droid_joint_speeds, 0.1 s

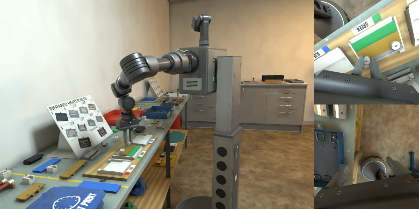R joints 112 65 -127 118 -70 0 9, 411 -443 148, 0 0 -100, -75 -66 0, 110. L joints 95 93 -124 127 -66 -17 100, 248 513 63, 0 0 -100, 36 93 0, 20. Torso joints 836. Base. Camera -497 1322 461, 56 -81 -18, -83 -56 -2

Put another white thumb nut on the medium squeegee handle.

[0.00, 0.00, 0.00, 0.00, 0.00, 0.00, 0.00, 0.00, -0.04, -0.02, -0.04, -0.03, 0.09, -0.03, -0.03, 0.89, 0.000, 0.000, 0.000, 0.00]
